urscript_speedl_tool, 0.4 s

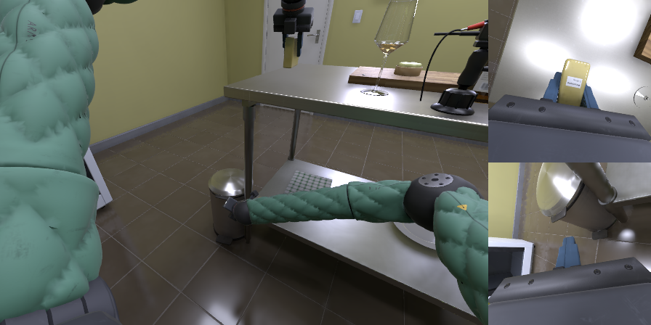R -57 658 677, -30 60 74, 81 57 -13, 0. L 164 60 797, 17 91 39, 91 1 -40, 32. Camera 1067, 0 53 85, 100 0 0

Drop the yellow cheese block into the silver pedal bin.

speedl(in_tool([0.001, 0.001, 0.000, 0.00, 0.00, 0.00]), a=5) # right
rq_move(255) # right
speedl(in_tool([-0.024, -0.199, -0.024, -0.01, -0.03, -0.06]), a=5) # left
rq_move(252) # left
